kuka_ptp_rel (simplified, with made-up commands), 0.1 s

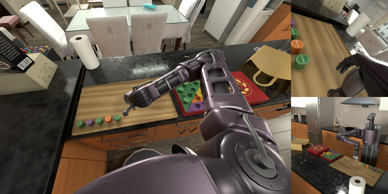R joints 85 38 -108 136 34 -75 90, 399 -36 77, 0 0 -100, 94 33 0, 46, tips 12 10 105, 20 68 106, 5 69 106, -8 34 56, -18 33 50. Torso joints 666. Base. Head -19 56. Camera 119 -25 546, 53 -18 -83, -32 -95 0

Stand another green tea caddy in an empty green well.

PTP_REL {A1 1.85, A2 -5.10, A3 -2.40, A4 -1.30, A5 0.33, A6 -0.07, A7 4.23}
GRIP(46.3)
